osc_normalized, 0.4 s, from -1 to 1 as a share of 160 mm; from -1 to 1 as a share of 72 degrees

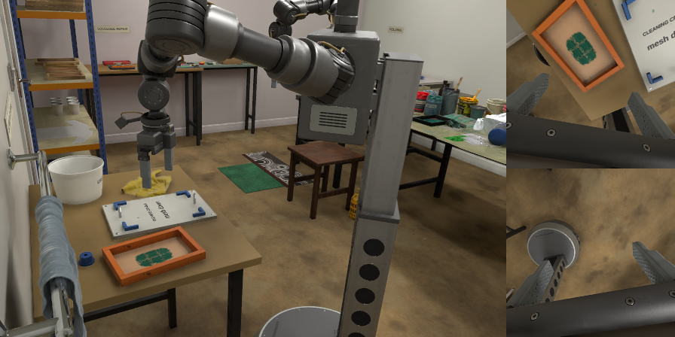R 326 -482 340, 0 0 -100, 0 -100 0, 110. L 455 356 233, 0 0 -100, 0 -100 0, 110. Base. Camera 0 1220 643, 22 -90 -37, -97 -25 4

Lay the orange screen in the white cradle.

[0.000, 0.000, 0.000, 0.000, 0.000, 0.000, -1.00, 0.000, 0.000, 0.000, 0.000, 0.000, 0.000, -1.00, 0.118, -0.010, -0.140]
